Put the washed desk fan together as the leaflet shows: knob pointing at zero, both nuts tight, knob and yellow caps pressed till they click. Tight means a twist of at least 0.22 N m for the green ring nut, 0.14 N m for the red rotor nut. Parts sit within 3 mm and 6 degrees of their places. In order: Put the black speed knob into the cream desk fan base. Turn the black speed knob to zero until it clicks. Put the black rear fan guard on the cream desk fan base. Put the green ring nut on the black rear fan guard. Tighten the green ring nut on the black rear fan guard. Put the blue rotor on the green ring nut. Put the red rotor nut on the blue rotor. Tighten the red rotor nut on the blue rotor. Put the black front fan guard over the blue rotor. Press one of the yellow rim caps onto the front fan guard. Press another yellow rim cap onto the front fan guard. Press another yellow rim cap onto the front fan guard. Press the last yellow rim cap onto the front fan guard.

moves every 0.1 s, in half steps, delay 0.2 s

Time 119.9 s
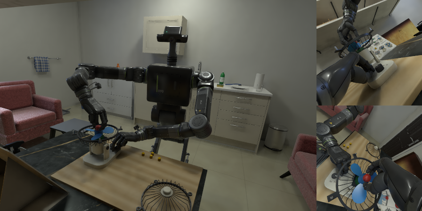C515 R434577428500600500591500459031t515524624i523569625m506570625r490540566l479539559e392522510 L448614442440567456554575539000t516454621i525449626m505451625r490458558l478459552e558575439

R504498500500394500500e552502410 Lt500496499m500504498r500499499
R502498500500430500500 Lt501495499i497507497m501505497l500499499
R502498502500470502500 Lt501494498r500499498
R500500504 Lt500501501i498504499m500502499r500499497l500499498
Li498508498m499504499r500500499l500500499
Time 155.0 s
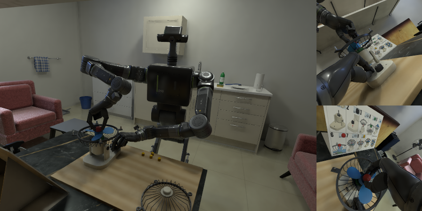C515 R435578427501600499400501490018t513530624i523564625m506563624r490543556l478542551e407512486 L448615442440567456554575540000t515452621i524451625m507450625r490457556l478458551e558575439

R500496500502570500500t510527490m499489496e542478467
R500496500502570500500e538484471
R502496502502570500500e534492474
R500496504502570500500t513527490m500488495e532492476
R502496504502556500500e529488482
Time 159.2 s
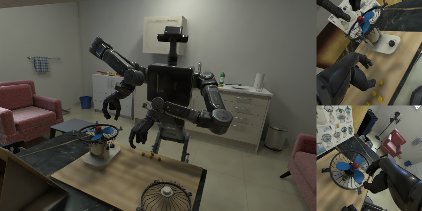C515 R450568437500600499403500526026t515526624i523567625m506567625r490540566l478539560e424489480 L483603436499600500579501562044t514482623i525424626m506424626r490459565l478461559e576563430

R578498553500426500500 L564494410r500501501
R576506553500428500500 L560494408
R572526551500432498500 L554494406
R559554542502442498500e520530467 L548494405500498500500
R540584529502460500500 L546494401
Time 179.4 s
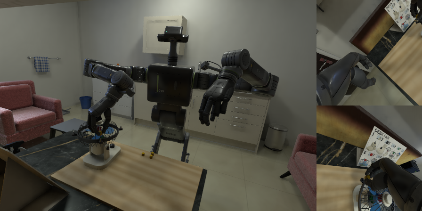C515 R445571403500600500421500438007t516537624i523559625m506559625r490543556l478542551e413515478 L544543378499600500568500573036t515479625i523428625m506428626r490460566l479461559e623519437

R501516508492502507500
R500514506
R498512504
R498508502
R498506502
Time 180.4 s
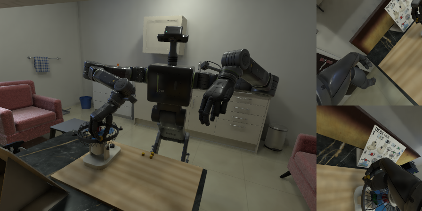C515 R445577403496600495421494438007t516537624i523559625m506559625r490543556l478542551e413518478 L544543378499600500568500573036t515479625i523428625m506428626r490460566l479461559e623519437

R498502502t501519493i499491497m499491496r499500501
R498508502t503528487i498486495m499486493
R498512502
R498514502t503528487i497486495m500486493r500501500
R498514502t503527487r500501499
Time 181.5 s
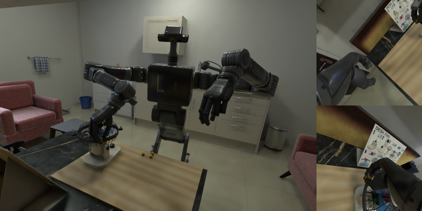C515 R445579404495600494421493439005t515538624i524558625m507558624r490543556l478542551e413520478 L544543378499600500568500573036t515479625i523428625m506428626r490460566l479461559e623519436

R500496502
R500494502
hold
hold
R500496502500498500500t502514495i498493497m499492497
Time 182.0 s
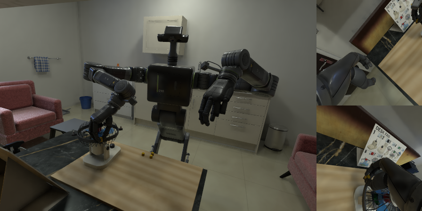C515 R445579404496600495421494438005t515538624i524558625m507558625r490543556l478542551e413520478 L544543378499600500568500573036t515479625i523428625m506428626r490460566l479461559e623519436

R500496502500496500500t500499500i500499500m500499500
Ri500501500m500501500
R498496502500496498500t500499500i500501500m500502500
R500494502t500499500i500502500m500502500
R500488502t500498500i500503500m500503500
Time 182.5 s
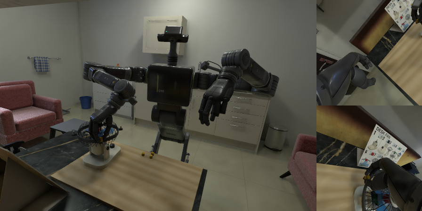C515 R445578403496600495423494437009t515535624i524560625m507560625r490543556l478542551e412519478 L544543378499600500568500573036t515479625i523428625m506428626r490460566l479461559e623519437

R500472502t500494500i500505500m500505500r500498503l501498502e504478500
R498460502m500505500r500499503l501497503e502474502
R498468502t500496500i500501500m500502500r500498506l500499504
Rt500499500r500500504l500499503
Rr500499503
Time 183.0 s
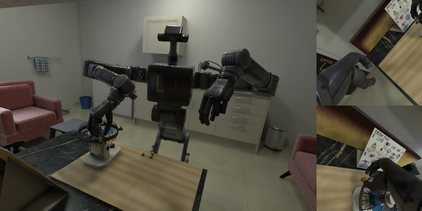C515 R446573403496600495423494436021t515530624i524565625m506566625r490542559l479539553e412516479 L544543378499600500568500573036t515479625i523428625m506428626r490460566l479461559e623519437

Rm500499500r500500502l501500502
Rr500500502l501500502
Rr500500502
R500496504t500497500i500503500m500503500r500500502l500500502
R505484508
R511468513l500500502
R524456527500498500500r500499501
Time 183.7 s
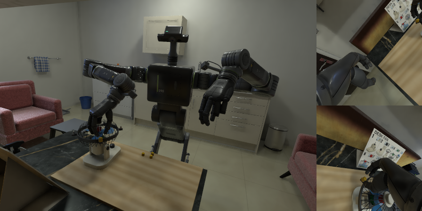C515 R446572403496600496423494436021t515529624i524564625m506565625r490541564l479539558e412516479 L544543378499600500568500573036t515479625i523428625m506428626r490460566l479461559e623519437

R537454538
R549466547502498500500
R556486552504496498500
R560502556e509494491
R560512558502496498500e515496487
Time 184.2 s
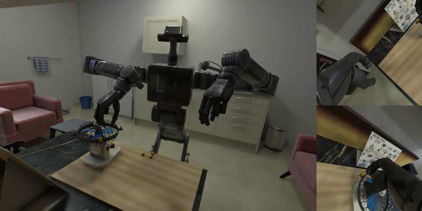C515 R453564410496600496424494435026t515527624i524567625m506568625r490540566l478539560e413511480 L544543378499600500568500573036t515479625i523428625m506428626r490460566l479461559e623519437

R560526558502496498500e521506481
R558540556504496498500e523520476
R558560558e530526470
R560570556502496498500e534512470
R558578556502496498500e540518467
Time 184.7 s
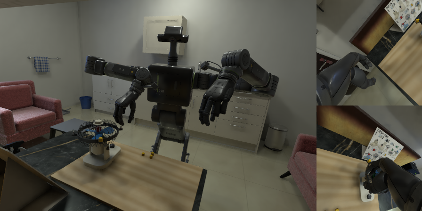C515 R468569424498600497426497433026t515527624i524567625m506568625r490540566l478539560e416512476 L544543378499600500568500573036t515479625i523428625m506428626r490460566l479461559e623519436

R558580556504496498500e542532465
R551582551e544550465
R543582541502498498500e538556471
R528578528e531552480 L498496502
R517578519
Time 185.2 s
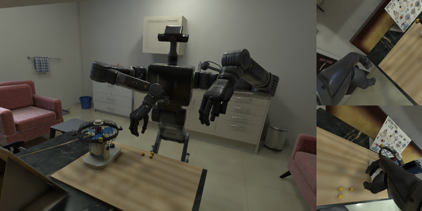C515 R483589438499600500428499430026t515527624i524567625m506568625r490540566l478539560e427520467 L544543378499600500568500573036t515479625i523428625m506428626r490460566l479461559e623519437

R507572512
R500558506e504550502
R498542502e500540504
R498524502
R498510502
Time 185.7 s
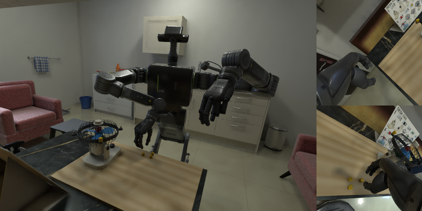C515 R488607442500600500429500430026t515527624i524567625m506568625r490540566l478539560e432533464 L544543378499600500568500573036t515479625i523428625m506428626r490460566l479461559e623519436

hold
hold
hold
R498516502
R498534502
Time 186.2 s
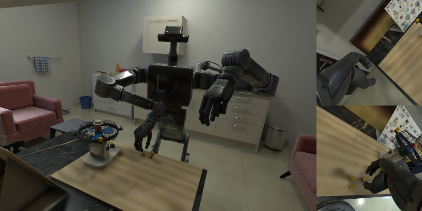C515 R487611442500600500429500430026t515527624i524567625m506568625r490540566l478539560e432536465 L544543378499600500568500573036t515479625i523428625m506428626r490460566l479461559e623519437

R498536504
R498526502
R498512502
hold
hold
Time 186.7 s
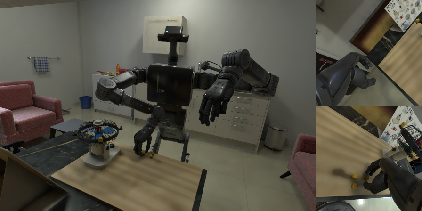C515 R487618442500600500429500430026t515527624i524567625m506568625r490540566l478539560e433540465 L544543378499600500568500573036t515479625i523428625m506428626r490460566l479461559e623519437

Rt500503500i499497500m500497500
Rt500505500i499495500m500495500
Ri500495500m500495500
Rt500504500i500495500m500495500
Rt500504500i500495500m500495500
Rt500504500i500495500m500495500
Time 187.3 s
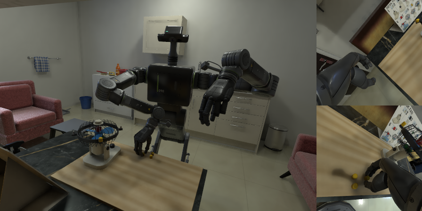C515 R487618442500600500429500430017t515531624i524562625m506563625r490540566l478539560e433541465 L544543378499600500568500573036t515479625i523428625m506428626r490460566l479461559e623519437

Rt500504500i500495500m500494500
Rt500499500m500499500
Rt501505498i499498499m500498498l501500499
Rt501511496i499497498m499496497r500500497l501500498
Rt502515495i499496498m499494497l501500497
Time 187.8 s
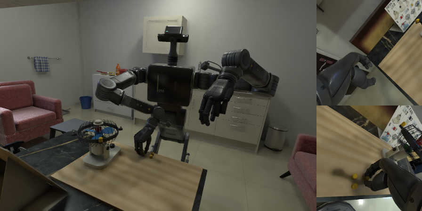C515 R487618442500600500429500430011t515532625i524557626m507558626r490540566l478539560e433541465 L544543378499600500568500573036t515479625i523428625m506428626r490460566l479461559e623519437

R500492502t501513496i499494498r500500497
R500482502r500500497l501500497
R498464502t500511497r500500497
R498448502r500500497l501500498e492468499
R498432502r500500497l500500498e490456499
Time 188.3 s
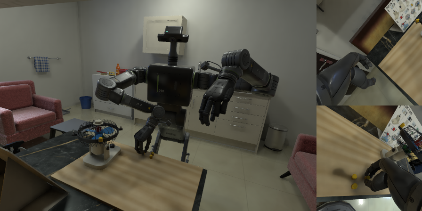C515 R487616442500600500429500430007t515535624i524557625m506558625r490540562l479539556e433540465 L544543378499600500568500573036t515479625i523428625m506428626r490460566l479461559e623519437

R498422502e492450499
R496420502r500501497l500501498e490448501
R490418503500502500500e490430503
R476416506500506500500e483416511
R460416509500512500500r500501499l500501499e479400521
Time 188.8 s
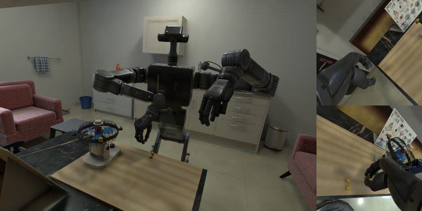C515 R487598442500600499429500430007t515535624i524557625m506558625r490540558l479540553e430529465 L544543378499600500568500573036t515479625i523428625m506428626r490460566l479461559e623519437

R443418510502516500500e458412539
R429418511502520500500e451416551 Le498500498
R421422511500522500500r499501499l500501499e450422561
R419432513500524500500e450444563
R419442511500524500500e448468564
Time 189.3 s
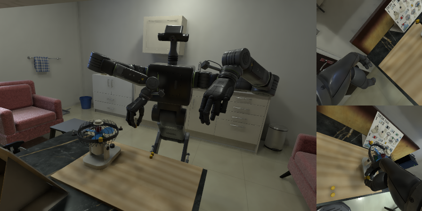C515 R474577444500600500420500440007t515535624i524557625m506558625r490541557l479541551e422507473 L544543378499600500568500573036t515479625i523428625m506428626r490460566l479461559e623518437

R419458513502524500500e448484562
R419478513502524502500e458488555
R419490513500524502500e465482554
R417498513500524502500e465490554
R419498513500524500500e465498554
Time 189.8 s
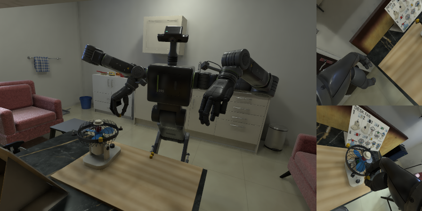C515 R453567447500600500409500458007t515535624i524557625m506558625r490542556l478542551e409498489 L544543378499600500568500573036t515479625i523428625m506428626r490460566l479461559e623519436

R419498511500524500500
R421500511498522500500
R429508513500520502500i498493497m500495498r500501500
R441516510500518502500
R458520507500514502500
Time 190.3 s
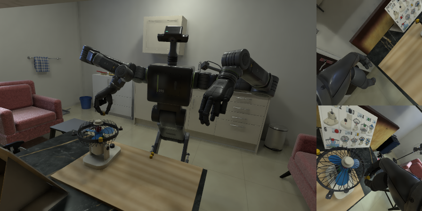C515 R433567449501600500403501477007t515535624i524557625m506558625r490542556l478542551e400499503 L544543378499600500568500573036t515479625i523428625m506428626r490460566l479461559e623519436

R474518506
R488510505500504500500
hold
hold
hold
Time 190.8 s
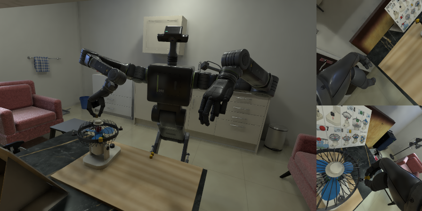C515 R425571450500600500401500486008t514535624i523557625m506558625r490543556l478542551e396503508 L544543378499600500568500573036t515479625i523428625m506428626r490460566l479461559e623519436

R500508500500500498500
R500518500500500494500
R500520502500500494500
R500514502500500496500
R500510502
R500508502
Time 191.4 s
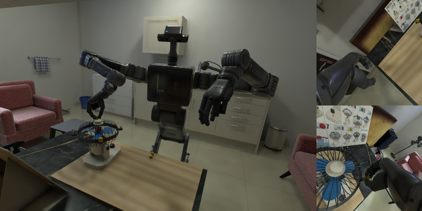C515 R425574450503600500401503486008t514535624i523557625m506558625r490543556l478542551e396504508 L544543378499600500568500573036t515479625i523428625m506428626r490460566l479461559e623519436

hold
hold
hold
R500496502
R500492502
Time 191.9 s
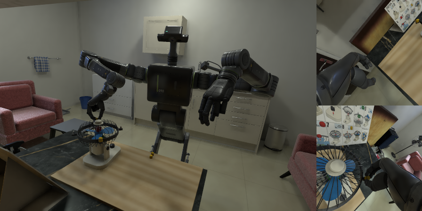C515 R425576450504600500401504486008t514535624i523557625m506558625r490543556l478542551e395505508 L544543378499600500568500573036t515479625i523428625m506428626r490460566l479461559e623519436

R500490502
hold
R500496504498500498500
hold
hold
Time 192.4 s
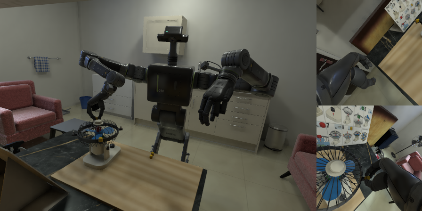C515 R425575450504600500401504486008t514535624i523557625m506558625r490543556l478542551e395505508 L544543378499600500568500573036t515479625i523428625m506428626r490460566l479461559e623519436

hold
R500500502502500500500
R498504502e504496496
R498506502
R500506502
